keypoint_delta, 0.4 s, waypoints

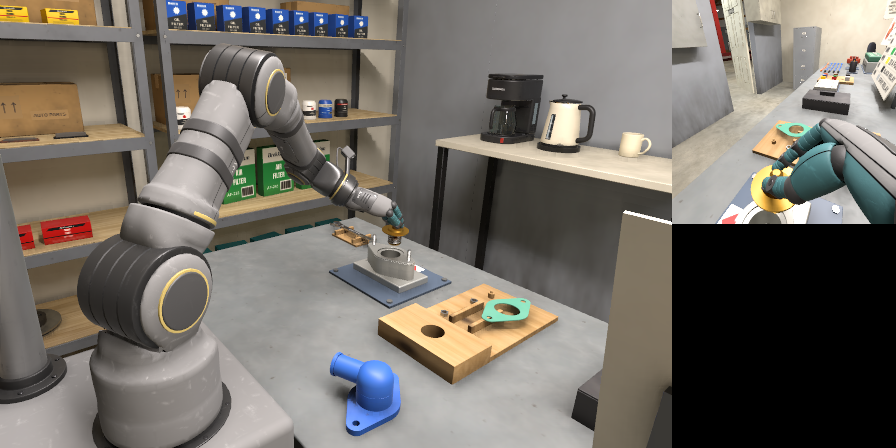R 126 312 871, 55 69 47, 66 -1 -75, 3, tips 14 27 105, 14 47 106, 5 37 57. Base. Camera 1266, 1 34 94, 100 -2 0

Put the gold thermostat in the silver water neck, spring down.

R497548522501499500495499507t500507498i501493498m500500500
